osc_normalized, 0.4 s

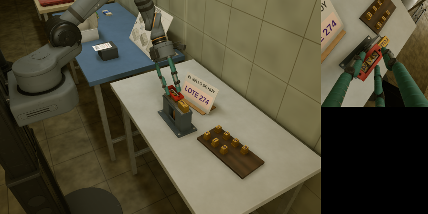R 545 -43 967, 2 -59 -81, 1 -81 59, 49. Base. Camera 100 -821 1601, 34 70 -63, 89 -45 -3

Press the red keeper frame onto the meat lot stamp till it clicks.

[0.001, -0.002, -0.046, 0.000, 0.000, 0.000, 0.84, 0.000, 0.000, 0.000]
